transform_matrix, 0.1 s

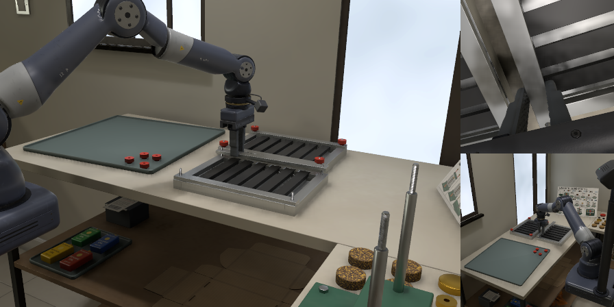R 594 -305 48, -1 -1 -100, -100 -1 1, 24. Base. Camera -505 -889 445, 83 46 -31, 49 -87 1
matrix: 0.008 -1.000 -0.010 0.594 -1.000 -0.008 -0.014 -0.305 0.013 0.010 -1.000 0.048; gripper: 0.024
base: 0.000 0.000 0.000

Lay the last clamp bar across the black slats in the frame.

matrix: 0.008 -1.000 -0.011 0.594 -1.000 -0.008 -0.015 -0.305 0.015 0.011 -1.000 0.043; gripper: 0.000
